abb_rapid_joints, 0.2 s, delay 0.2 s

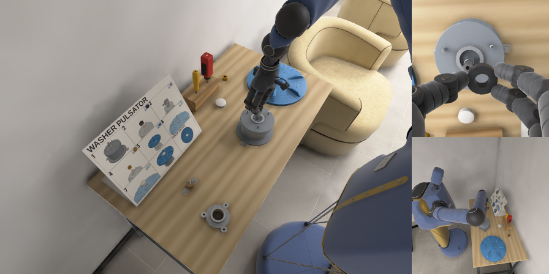R joints 126 38 -115 131 -70 19 97, 575 -150 191, 0 2 -100, 12 99 2, 29, tips 0 -26 176, 15 26 178, -15 25 178. Torso joints 603. Base. Camera 334 503 940, 34 -45 -82, -80 -60 0
MoveAbsJ [125.5,37.9,-114.8,130.8,-69.8,19.3,97.3], vmax, fine, tool0;
g_MoveTo 29.1;
Set_thumb [0.0,-26.1,176.2];
Set_index [15.2,26.2,177.9];
Set_middle [-15.2,24.8,177.9];
Set_torso [602.9];
Set_base [0.0,0.0,0.0];

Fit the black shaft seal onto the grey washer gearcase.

MoveAbsJ [124.2,39.7,-116.2,131.1,-70.4,17.0,96.2], vmax, fine, tool0;
g_MoveTo 14.5;
Set_thumb [0.0,-16.0,172.9];
Set_index [15.2,17.7,175.8];
Set_middle [-15.2,18.1,176.0];
Set_base [0.0,0.1,0.0];
